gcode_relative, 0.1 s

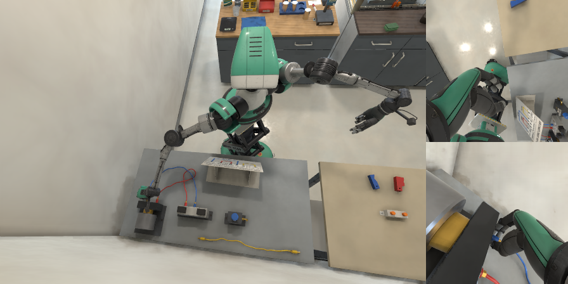R -47 -854 56, -6 -5 -100, -73 -68 7, 10, tips 13 32 124, 24 56 125, 6 57 126, -10 43 56, -22 42 51. L 506 231 408, -30 -82 -49, -8 -49 87, 29, tips 15 -25 125, 24 -69 126, 7 -69 126, -10 -40 66, -21 -39 59. Base. Camera 500 -535 1355, -39 18 -90, 62 78 -11

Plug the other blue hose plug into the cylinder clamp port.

T1 G91 G1 X0.0 Y0.0 Z0.0 A0.0 B0.0 C0.0 S0.0
T2 G91 G1 X0.0 Y0.0 Z0.0 A0.0 B0.0 C0.0 S29.1
